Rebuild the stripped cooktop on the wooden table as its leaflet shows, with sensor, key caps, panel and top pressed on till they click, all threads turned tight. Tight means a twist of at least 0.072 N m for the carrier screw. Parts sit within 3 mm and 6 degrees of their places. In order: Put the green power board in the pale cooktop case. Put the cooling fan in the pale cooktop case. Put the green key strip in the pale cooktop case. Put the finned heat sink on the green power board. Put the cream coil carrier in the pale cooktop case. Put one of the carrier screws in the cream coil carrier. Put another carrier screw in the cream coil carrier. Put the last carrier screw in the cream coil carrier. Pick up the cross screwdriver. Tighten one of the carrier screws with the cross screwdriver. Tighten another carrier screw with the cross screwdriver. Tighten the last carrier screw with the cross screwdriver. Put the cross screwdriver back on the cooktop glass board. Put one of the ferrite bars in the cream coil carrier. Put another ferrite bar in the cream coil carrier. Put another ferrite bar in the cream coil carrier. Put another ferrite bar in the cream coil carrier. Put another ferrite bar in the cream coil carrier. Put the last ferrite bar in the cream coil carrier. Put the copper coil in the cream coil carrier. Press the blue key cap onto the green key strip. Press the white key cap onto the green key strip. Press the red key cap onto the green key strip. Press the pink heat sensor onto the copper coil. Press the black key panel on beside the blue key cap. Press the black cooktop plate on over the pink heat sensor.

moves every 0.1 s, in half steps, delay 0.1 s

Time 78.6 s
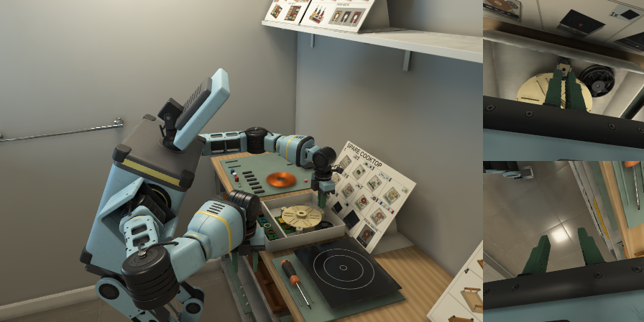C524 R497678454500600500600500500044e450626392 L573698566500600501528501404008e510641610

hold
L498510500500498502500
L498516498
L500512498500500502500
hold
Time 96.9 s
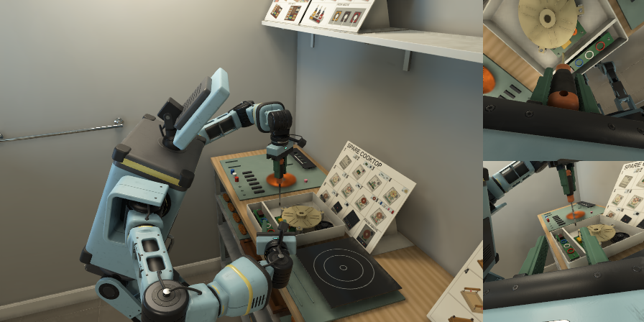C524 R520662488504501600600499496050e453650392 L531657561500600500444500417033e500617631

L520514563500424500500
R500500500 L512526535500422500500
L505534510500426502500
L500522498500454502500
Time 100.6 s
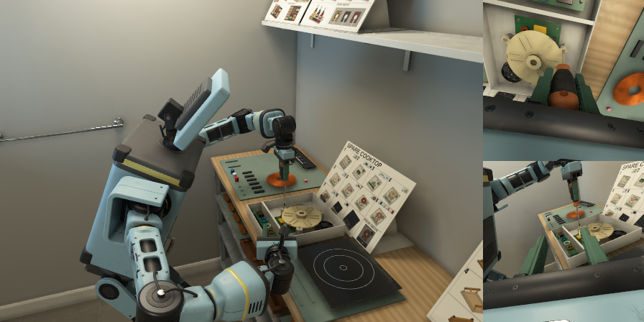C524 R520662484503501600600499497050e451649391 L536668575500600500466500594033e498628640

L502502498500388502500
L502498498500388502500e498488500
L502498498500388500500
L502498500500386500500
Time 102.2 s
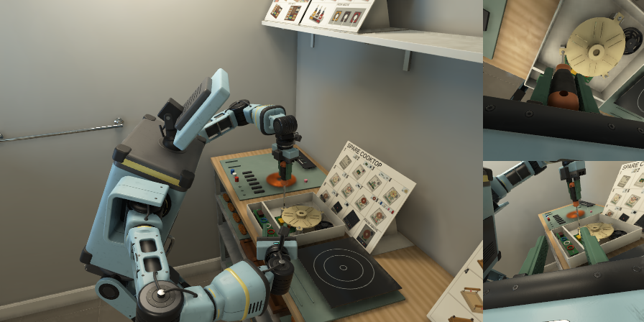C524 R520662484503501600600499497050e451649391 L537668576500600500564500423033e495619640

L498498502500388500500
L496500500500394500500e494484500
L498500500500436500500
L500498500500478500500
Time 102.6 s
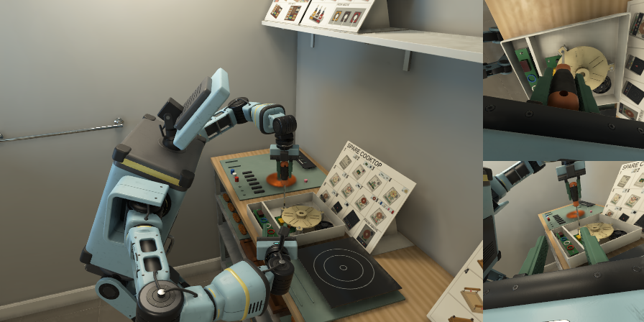C524 R520662484503501600600499497050e451649392 L536668576500600501600500496033e494615640

hold
hold
L498510500
L498518500498508500500
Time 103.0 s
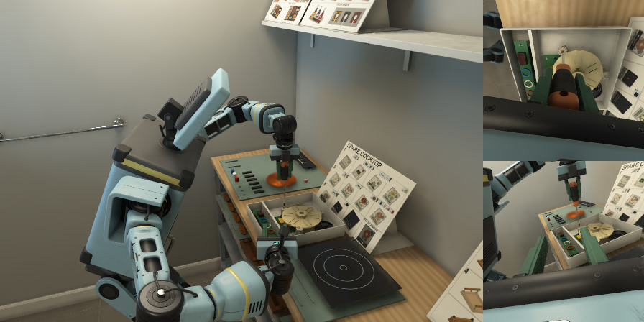C524 R520662484503501600600499497050e451649391 L536668576500600501600500506033e494615640

L500514500500550500500
L502506498500594500500e504512500
L504504498500614500500
L504504498500618500500
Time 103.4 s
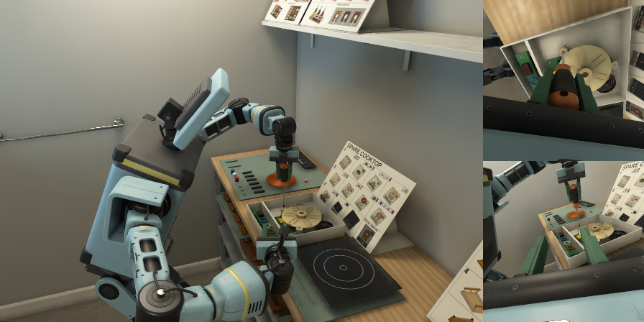C524 R520662484503501600600499497050e451649391 L536670576500600500595500469033e494617640

L502504498500616500500e504512500
L502504498500618500500
L502504498500618500500
L500504498500618500500e504514500
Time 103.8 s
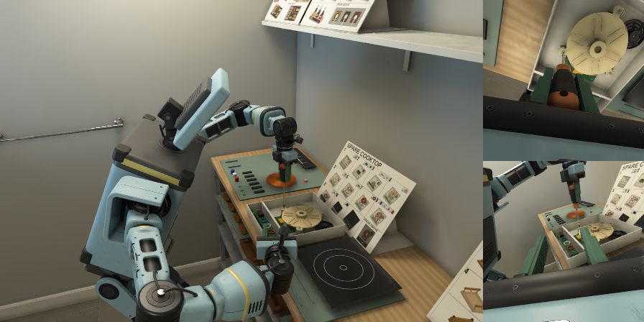C524 R520661484503501600600499497050e451649391 L537670575500600500536500407033e496620640

L500504498500618500500
L500504498500618500500
L500504498500616500500e504510496
L498504498502616500500
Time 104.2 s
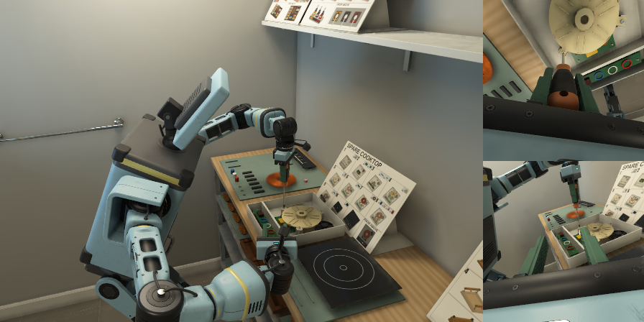C524 R520662484503501600600499497050e451649392 L537670575500600500449500414033e497623640

L498504498502616500500
L498504500500618500500e502508500
L498504502500620500500
L496504502500618500500
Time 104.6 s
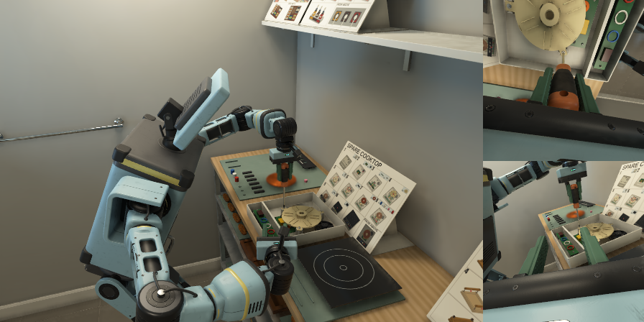C524 R520662484503501600600499497050e451649391 L536670574500600500401500486033e497625640

L498504502500616500500
L498504502500618500500e500506502
L498504502500616498500
L498504504500616498500
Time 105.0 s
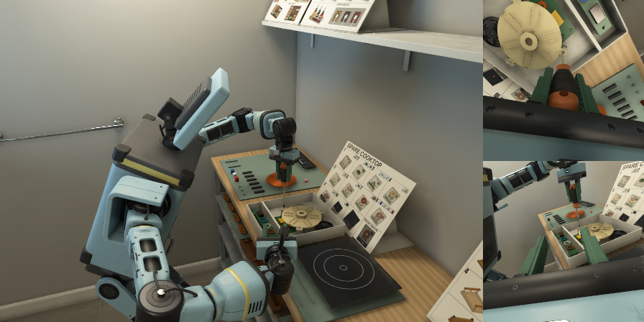C524 R520662484503501600600499497050e451649392 L536670575499600500427500569033e497627640

L500504504500616500500
L502502502500606500500e500506502
L502496502500552500500
L500488500500490500500
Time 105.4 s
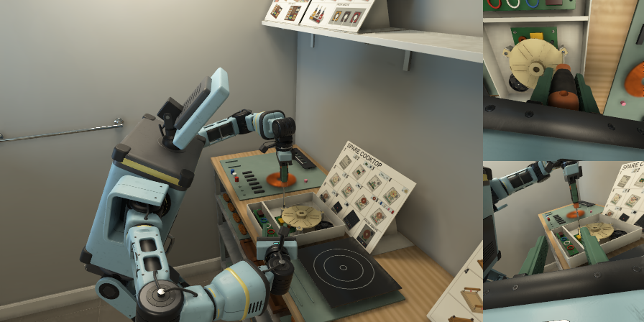C524 R520662484503501600600499497050e451649392 L535670575499600500505500600033e498630641

L500486498500438498500
L500494496500404500500e500486496
L502498498500390500500
L502498498500388500500
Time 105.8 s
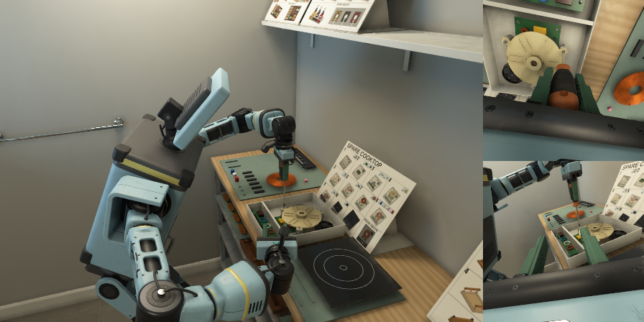C524 R520662484503501600600499497050e451649391 L535668575500600500467500594033e497628640

L502500498500388500500e498488500
L502500498500386500500
L502498498500386502500
L502500500500386502500e500490498
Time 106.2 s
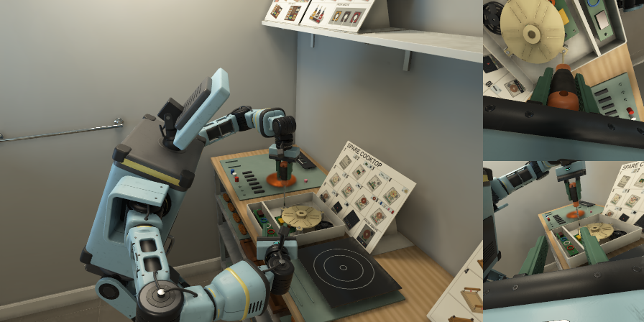C524 R520662484503501600600499497050e451649391 L536668574500600500407500536033e497625640

L502500500500386500500
L502500500500386500500e494484500
L502500502500386500500
L502498502500388500500
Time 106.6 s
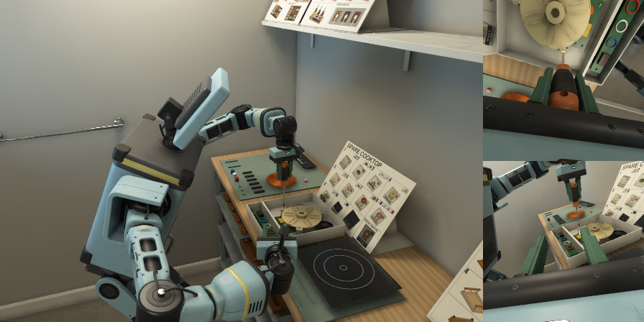C524 R520662484503501600600499497050e451649392 L536668574500600500412500452033e497623640

L502500502498386500500e496490502
L502500504500388500500
L500498504500386500500e494484502
L500498502500386500500
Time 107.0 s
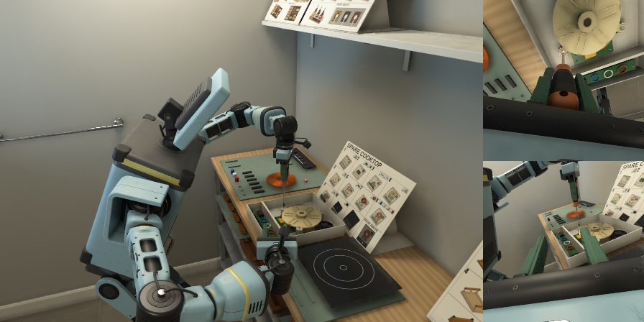C524 R520662484503501600600499497050e451649392 L537668575500600500480500402033e496621640

L500500502500386500500
L500500502500386500500e494486502
L498500502498388500500
L496500502498388500500
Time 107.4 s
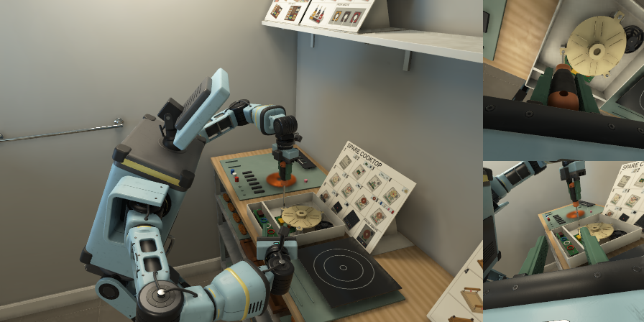C524 R520662484503501600600499497050e451649391 L537668576500600501562501421033e495618640

L496500502500388500500e494482500
L498500500500392500500
L500498498500428500500
L498500500
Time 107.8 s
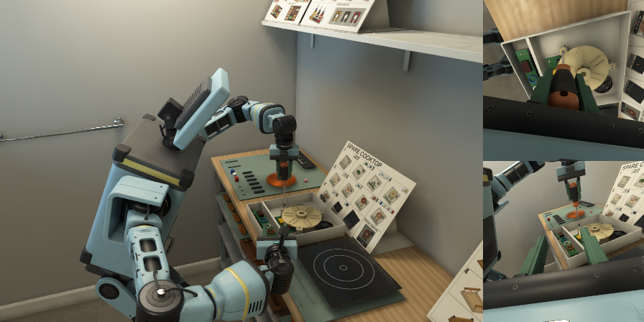C524 R520661484503501600600499497050e451649392 L536668576500600500600500495033e494614640

L500498502500496500500
hold
L500500500
L500508500
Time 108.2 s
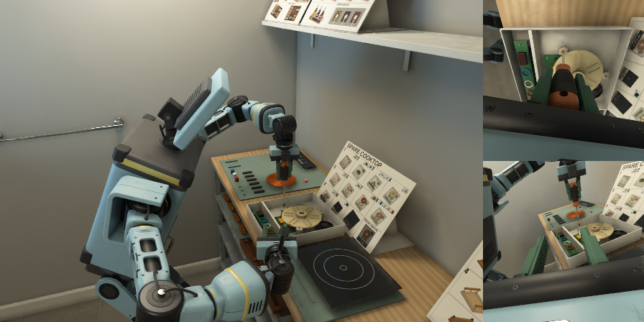C524 R520662484503501600600499497050e451649391 L536668576500600500600500506033e494614640

L500516500500506500500
L500512500500546500500
L502506500500592500500e504512500
L502504500500612500500
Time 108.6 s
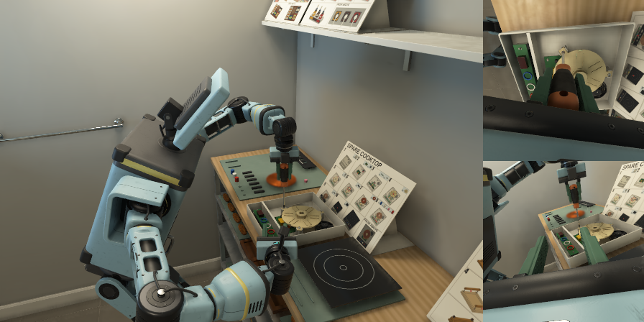C524 R520662484503501600600499497050e451649391 L536670576500600500600500491033e494616640

L502504498500616500500e504512500
L502504498500618500500
L502504498500620500500
L502504498500618500500e506516498
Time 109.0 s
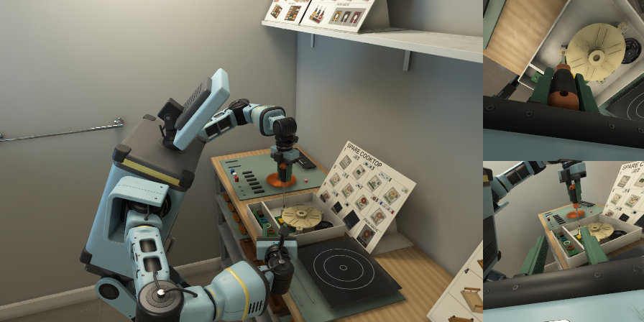C524 R520662484503501600600499497050e451649391 L537670576500600500557500418033e495619640

L502504498500618500500
L500504498500618500500e504510498
L498504498502618500500
L498504498502616500500
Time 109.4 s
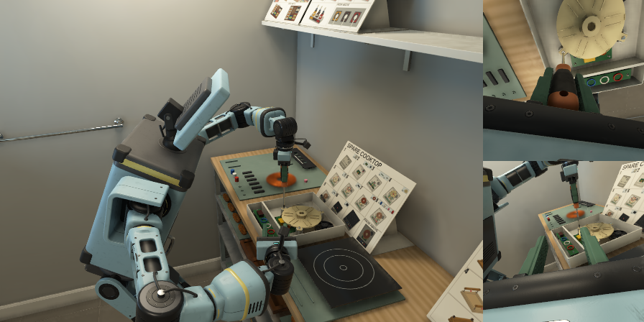C524 R520662484503501600600499497050e451649391 L537670575500600500471500404033e496621640

L498504498502618500500e504512498
L498504500500620500500
L498504500500618500500e502508500
L498504500502616500500
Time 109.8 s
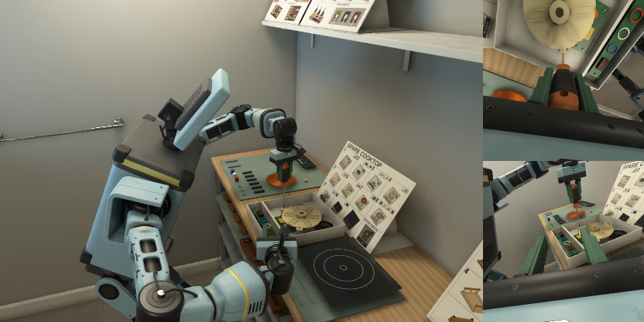C524 R520662484503501600600499497050e451649391 L536670574500600500407500463033e497624640

L498504502502618500500
L498502502500616500500e502514502
L498502504500618500500
L498502504500618498500e500506502
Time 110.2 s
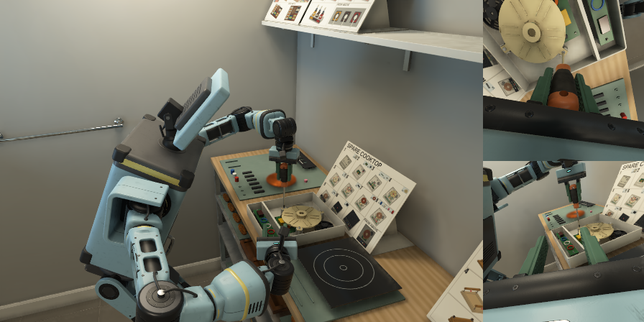C524 R520662484503501600600499497050e451649391 L536670574499600500413500549033e497627640

L498502504500618498500
L500502504502616498500
L500502502502608500500e502506498
L502496502
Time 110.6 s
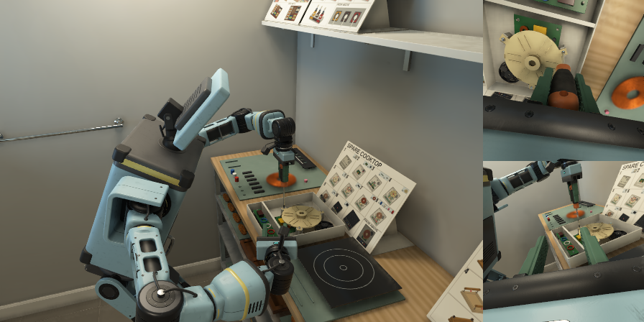C524 R520662484503501600600499497050e451649391 L535670575500600500483500599033e497629641

L500488500500496500500
L500486500500442500500
L500492498500406500500
L500498496500390500500e500486496
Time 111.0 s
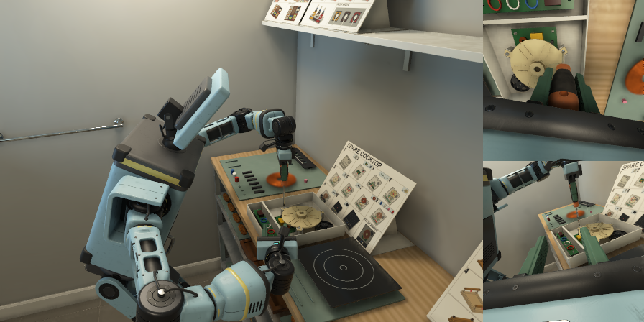C524 R520662484503501600600499497050e451649392 L535668575500600500489500599033e497628641

L502500498500386500500
L502498498500388500500
L502498498500388500500e500488498
L502500498500386500500
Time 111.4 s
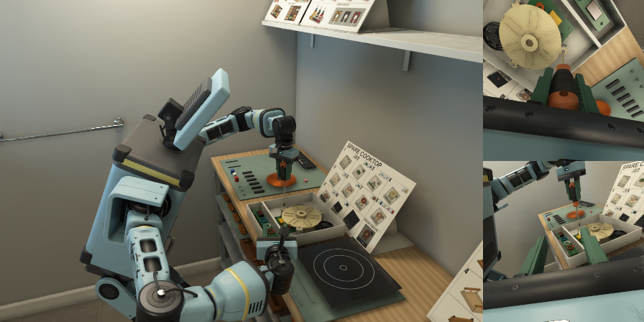C524 R520662484503501600600499497050e451649391 L536668575500600500418500557033e497626640

L502500500500386500500e498488496
L504500500500386502500
L504498500498386500500e496484500
L502500502500386500500
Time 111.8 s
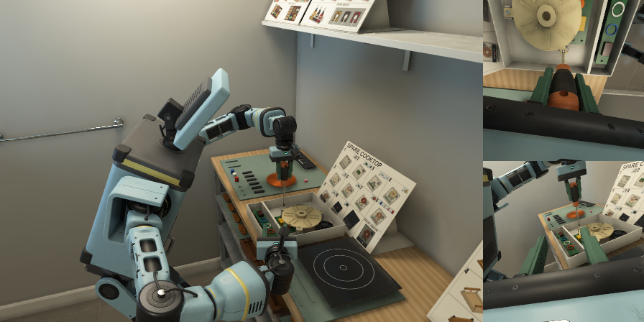C524 R520662484503501600600499497050e451649391 L536668575500600500403500475033e497624640

L502500502500388500500
L502502502500388500500e496488500
L502498502498386500500
L500498502498386500500
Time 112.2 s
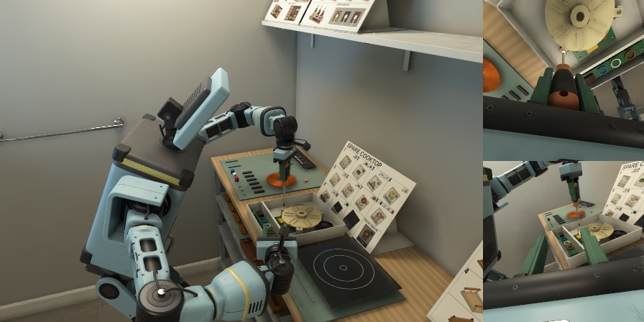C524 R520662484503501600600499497050e451649391 L537668575500600501457501410033e496621640

L500496504500386500500e494480500
L498500504500386502500
L498500502500386500500
L498502502500388500500e494486502
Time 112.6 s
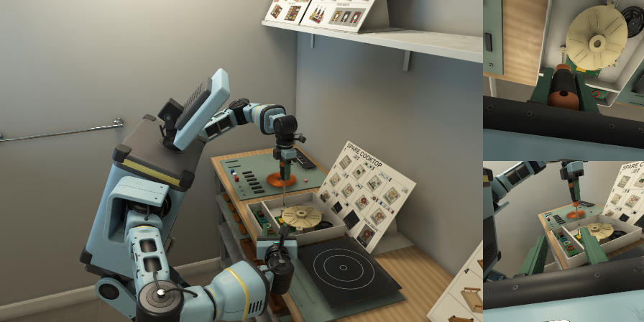C524 R520661484503501600600499497050e451649391 L537668576500600500542500409033e495617640

L498498502500388500500
L498498500500386500500
L496502500500390500500e494484500
L498500500500426500500
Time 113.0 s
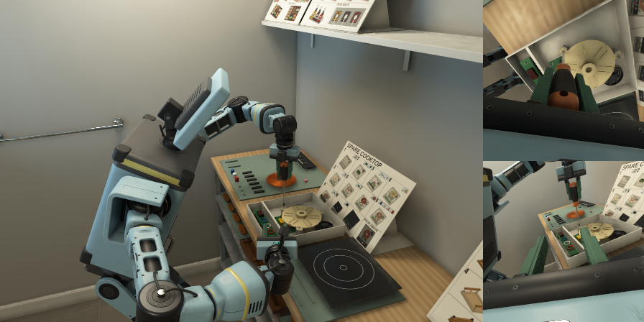C524 R520662484503501600600499497050e451649391 L536668576500600501596500472033e494615640

L500498500500470500500
L500500500
hold
hold
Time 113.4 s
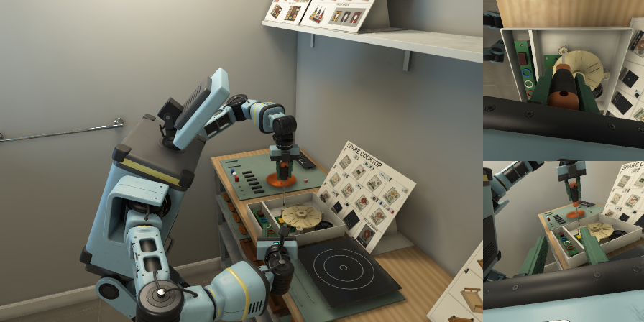C524 R520662484503501600600499497050e451649392 L536668576500600500600500506033e493613640

L500506500
L500516500500504500500
L500514500500540500500
L502506500500588500500
L502504500500612500500e504512500
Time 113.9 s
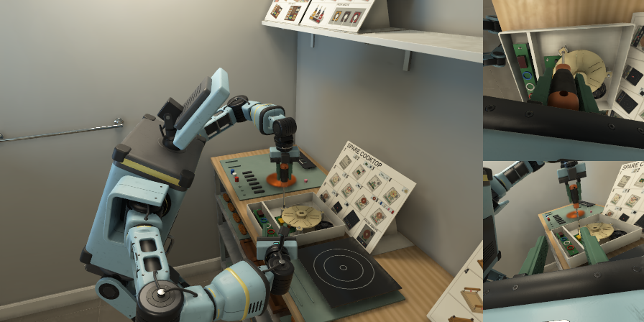C524 R520662484503501600600499497050e451649392 L536670576500600500600500493033e494615640

L502504500500618500500
L502504498500618500500
L502504498500620500500e506514498
L502504498500620500500
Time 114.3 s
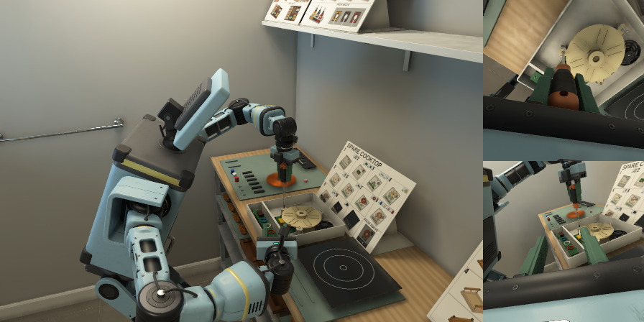C524 R520662484503501600600499497050e451649391 L537670576500600500560500420033e495618640

L500504498500620500500
L500504498500618500500e504514500
L500504498500618500500
L498504498500618500500
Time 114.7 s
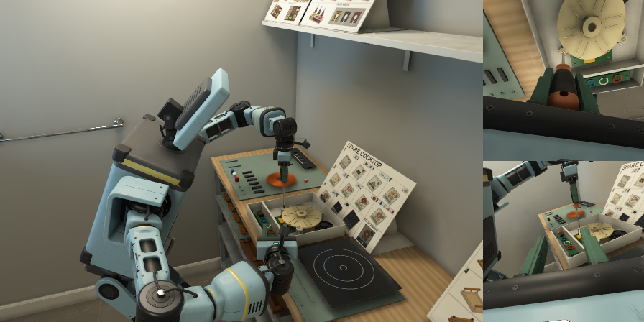C524 R520662484503501600600499497050e451649391 L537670575500600500474500404033e496621640

L498504498502618500500e504510498
L498504500502618500500
L498504500500618500500
L498504502500618500500e502510502
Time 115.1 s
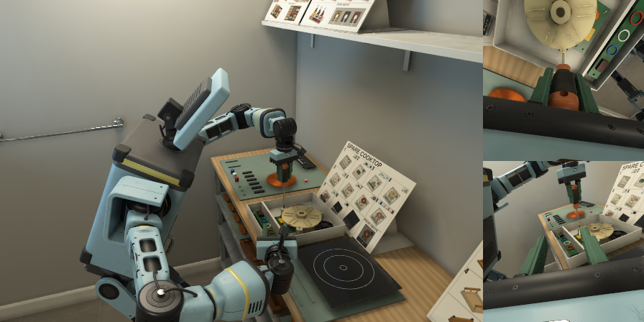C524 R520661484503501600600499497050e451649391 L536670574500600500408500460033e497623640

L498504502502618500500
L498504502502616500500
L498504502502618500500e502508500
L498504504500616500500
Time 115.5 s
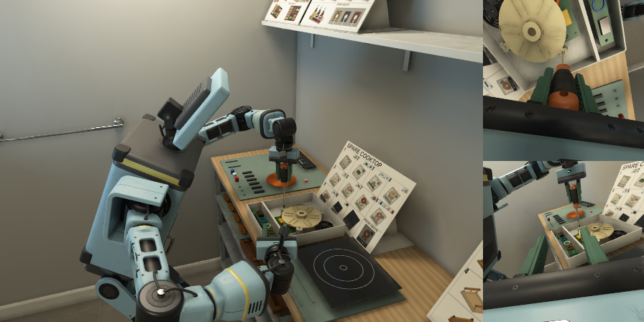C524 R520662484503501600600499497050e451649392 L536670574500600500411500546033e497626640

L498504504500612498500
L500504504500614498500e500512504
L500502504502612500500
L502498502500572500500
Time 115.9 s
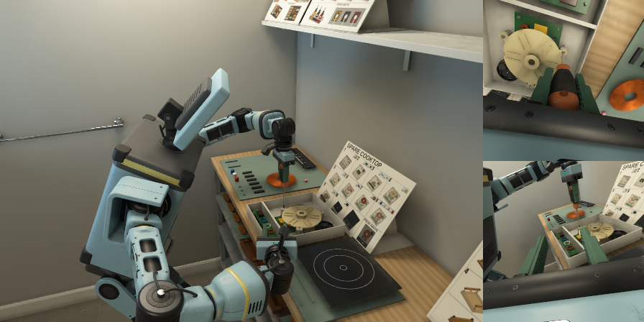C524 R520662484503501600600499497050e451649391 L535670575500600500479500598033e497628641

L500488502500508500500
L500486500500450500500e498482498
L500492498500412500500e498484498
L500498496500394500500e500488496
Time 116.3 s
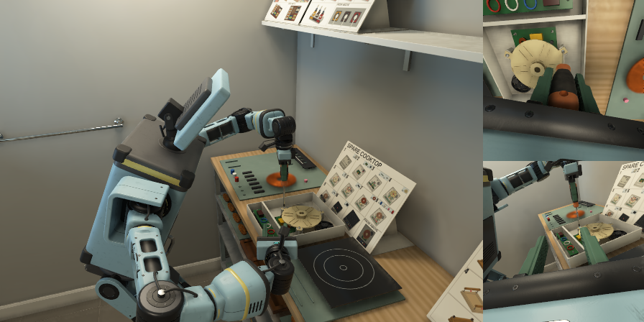C524 R520662484503501600600499497050e451649391 L535669575500600500492500600033e497627641

L502500496500386500500
L502500498500386500500
L502498498500388500500e500488500
L502498498500386500500
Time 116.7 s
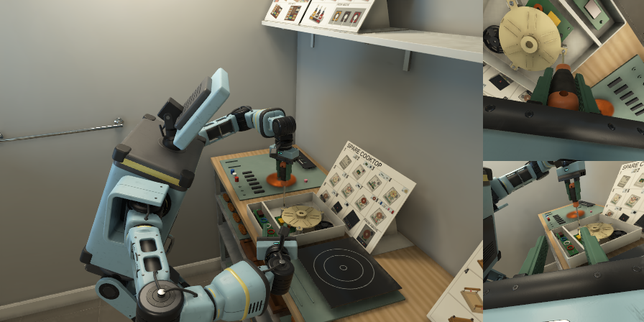C524 R520662484503501600600499497050e451649391 L536668575500600500421500561033e497626640

L502500500500388500500e496486498
L504500500500386500500
L502498502500386500500e496486500
L502498502498386500500
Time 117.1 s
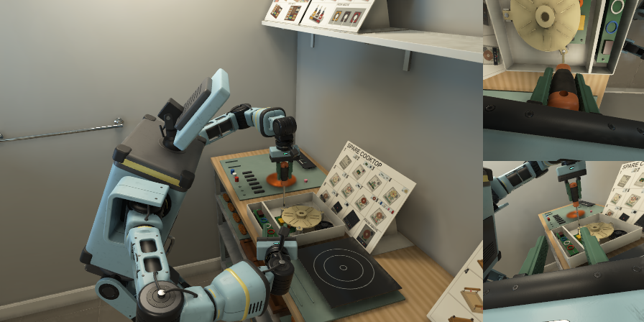C524 R520662484503501600600499497050e451649391 L536668575500600501402500479033e497623640

L502500502498388500500
L502500502500388502500e496486500
L502500502500386502500
L502498502500388500500
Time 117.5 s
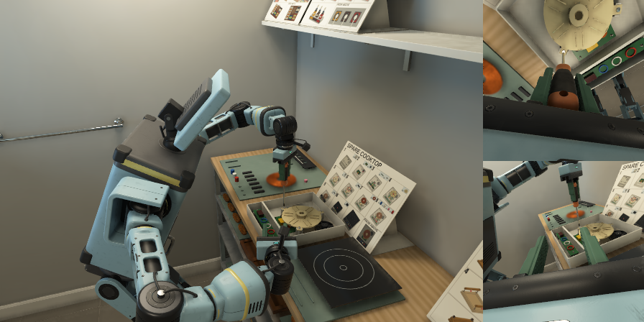C524 R520662484503501600600499497050e451649391 L537668575500600500453500412033e496620640

L500500502500386500500e494488504
L498500502500386500500
L498500502500388500500e492480502
L498500502500388500500
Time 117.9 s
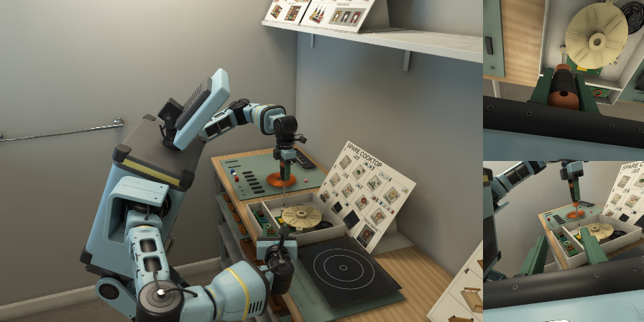C524 R520661484503501600600499497050e451649391 L537668576500600500537501407033e495617640

L498498502500388500500
L498500502500386500500e492482502
L498500502500388500500
L498498500500416500500
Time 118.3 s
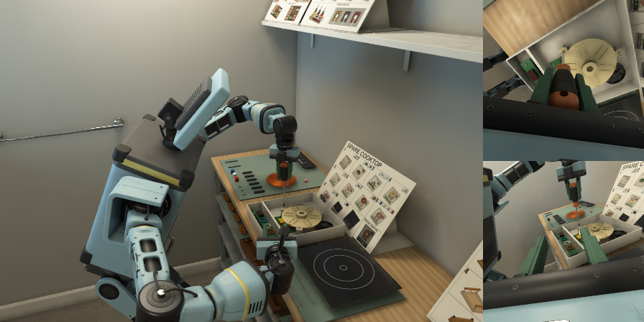C524 R520662484503501600600499497050e451649391 L536668576499600500595501468033e494614640

L498500500500464500500
hold
hold
L500508500
